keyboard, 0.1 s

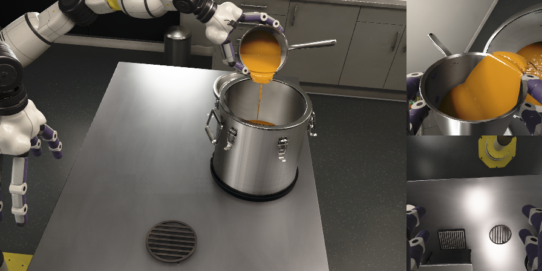R -397 836 802, 0 100 0, 11 0 99, 202, tips 29 -117 235, 29 116 235, -29 116 235, -29 -116 235. L 256 802 1475, 82 57 0, -50 72 -48, 161, tips 29 92 235, 29 -94 235, -29 -94 234, -29 92 234. Camera 1294, 3 64 77, 100 -5 0

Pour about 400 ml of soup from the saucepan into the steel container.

L> s1 i1 x15
